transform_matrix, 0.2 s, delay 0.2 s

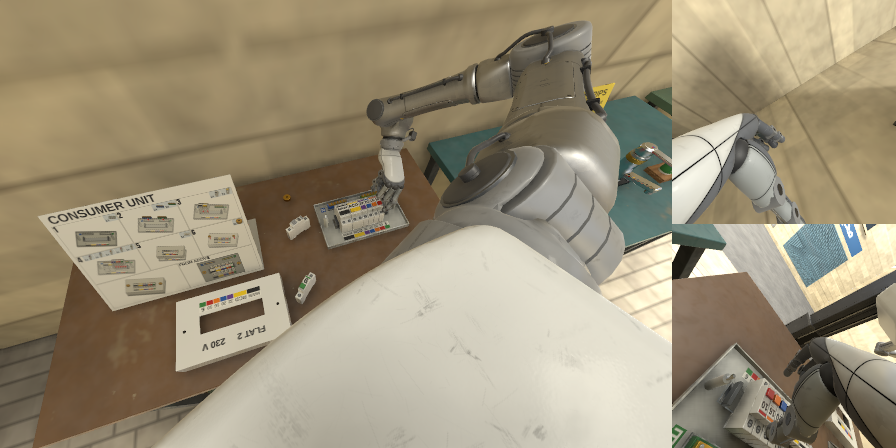R 371 -490 103, 15 33 -93, -88 47 3, 47, tips 11 7 134, 16 94 135, 7 46 78, -11 44 68. L 379 537 671, 84 -53 7, -54 -84 7, 104, tips 9 10 133, 25 -112 135, 6 -113 135, -11 -113 131. Base. Head -43 58. Camera 101 -47 757, 38 -36 -85, -69 -73 0
right matrix: -0.452 -0.880 0.146 0.371 -0.817 0.474 0.328 -0.490 -0.358 0.029 -0.933 0.103; gripper: 0.047; thumb: 0.011 0.007 0.134; index: 0.016 0.094 0.135; middle: 0.007 0.046 0.078; ring: -0.011 0.044 0.068
left matrix: -0.024 -0.536 0.844 0.379 0.098 -0.841 -0.531 0.537 0.995 0.070 0.072 0.671; gripper: 0.104; thumb: 0.009 0.010 0.133; index: 0.025 -0.112 0.135; middle: 0.006 -0.113 0.135; ring: -0.011 -0.113 0.131
base: 0.000 0.000 0.000
head: -0.756 1.018

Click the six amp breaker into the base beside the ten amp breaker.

right matrix: -0.613 -0.783 0.103 0.366 -0.766 0.621 0.167 -0.411 -0.195 0.023 -0.980 0.116; gripper: 0.051; thumb: 0.011 0.004 0.134; index: 0.017 0.097 0.135; middle: 0.007 0.047 0.079; ring: -0.011 0.043 0.071
left matrix: -0.024 -0.536 0.844 0.379 0.098 -0.841 -0.531 0.538 0.995 0.070 0.073 0.671
